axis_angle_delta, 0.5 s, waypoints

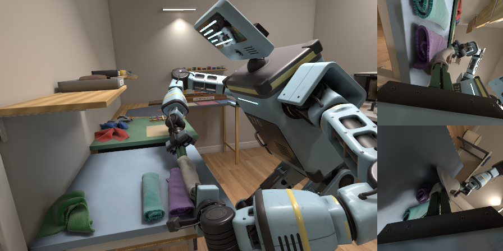R 454 28 818, 1 86 -51, -73 35 58, 5. L 456 260 812, 0 -98 -22, -13 -22 97, 4. Base. Camera 571 801 1162, -18 -95 -25, -98 20 -5

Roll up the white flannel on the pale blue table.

right position: -2.4 0.0 -1.6; rotation: -0.58 0.69 -0.43 5.2; gripper: 0.0
left position: -2.4 0.1 -1.5; rotation: 0.53 0.84 0.02 2.6; gripper: 0.0
base: 0.0 0.0 0.0
